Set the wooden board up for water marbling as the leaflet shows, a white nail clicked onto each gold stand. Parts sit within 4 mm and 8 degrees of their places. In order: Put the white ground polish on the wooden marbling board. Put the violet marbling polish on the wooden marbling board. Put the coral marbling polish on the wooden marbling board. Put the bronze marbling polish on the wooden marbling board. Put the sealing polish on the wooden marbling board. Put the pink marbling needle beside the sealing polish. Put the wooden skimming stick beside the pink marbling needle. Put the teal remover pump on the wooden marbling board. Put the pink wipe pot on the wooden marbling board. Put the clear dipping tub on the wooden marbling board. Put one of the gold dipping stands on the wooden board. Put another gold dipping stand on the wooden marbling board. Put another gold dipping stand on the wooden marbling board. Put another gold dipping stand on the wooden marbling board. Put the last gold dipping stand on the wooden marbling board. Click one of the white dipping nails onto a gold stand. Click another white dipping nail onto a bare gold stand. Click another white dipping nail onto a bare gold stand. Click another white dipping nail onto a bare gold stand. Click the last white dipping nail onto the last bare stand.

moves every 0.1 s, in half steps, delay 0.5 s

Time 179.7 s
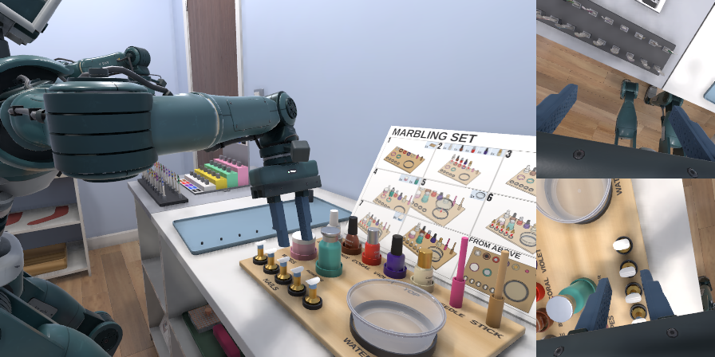C513 R510556376514596475413500450036e461506327 L400520526501600500565499424110e328478544

hold
hold
hold
hold
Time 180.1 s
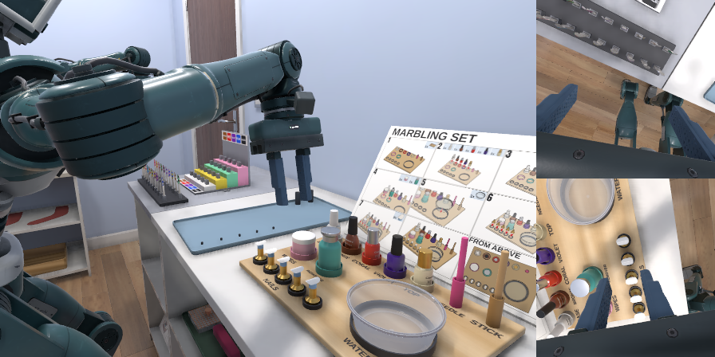C513 R509541377510598482413500450036e461505327 L400520526501600500565499424110e328478544

hold
hold
hold
hold
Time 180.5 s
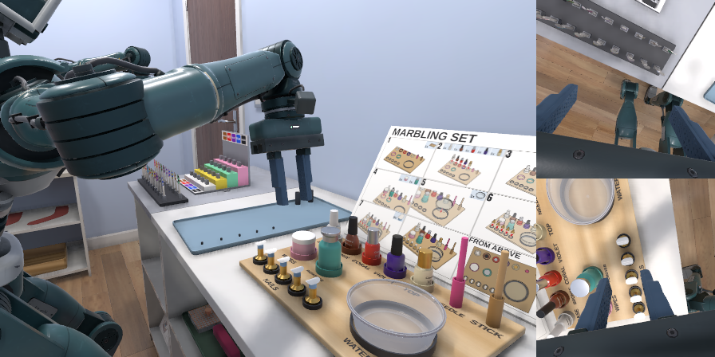C513 R509541377510598482413500450036e461505327 L400520526501600500565499424110e328478544

hold
hold
hold
hold
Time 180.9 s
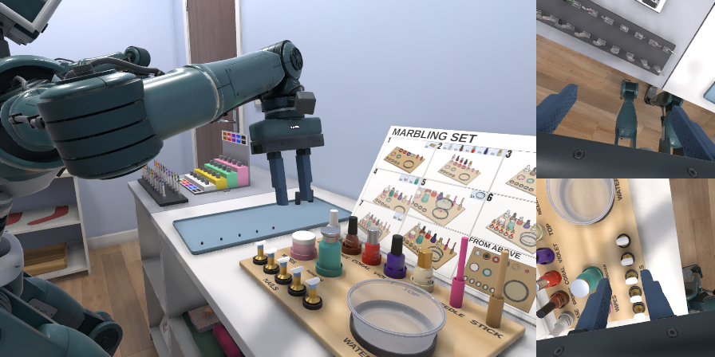C513 R509542377510598482413500450036e461505327 L400520526501600500565499424110e328478544

done
